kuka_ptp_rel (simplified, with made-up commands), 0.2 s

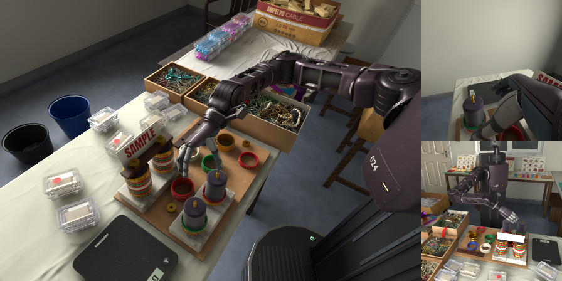R joints 66 48 -70 105 86 -41 37, 506 -29 201, -20 61 -77, 91 40 8, 78, tips 13 -6 104, 18 84 105, 3 84 105, -11 85 102, -23 83 88. Torso joints 639. Base. Camera 497 326 693, -1 -68 -73, -99 -7 8

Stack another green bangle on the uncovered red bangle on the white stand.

PTP_REL {A1 -2.28, A2 5.83, A3 0.38, A4 6.44, A5 -11.38, A6 1.86, A7 13.75}
GRIP(78.0)
